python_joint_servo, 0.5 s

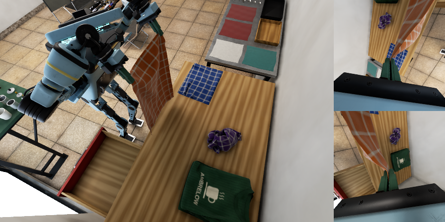R joints 160 43 -88 98 102 -101 -34, 475 -222 1344, 54 0 -84, 84 1 54, 2. L joints 158 23 -83 90 101 -101 -21, 471 83 1350, 54 0 -84, -84 0 -54, 2. Torso joints 436. Base. Camera 806 -568 1852, -24 45 -86, 92 38 -5
right.servo_j([2.798, 0.745, -1.531, 1.709, 1.781, -1.755, -0.593])
right.gripper.move(0.002)
left.servo_j([2.751, 0.397, -1.445, 1.569, 1.758, -1.769, -0.365])
left.gripper.move(0.002)
torso.move(0.436)
base.move(0.000, 0.000, 0.000)

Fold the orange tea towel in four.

right.servo_j([2.850, 0.811, -1.526, 1.825, 1.902, -1.810, -0.518])
right.gripper.move(0.000)
left.servo_j([2.781, 0.434, -1.416, 1.689, 1.885, -1.807, -0.253])
left.gripper.move(0.000)
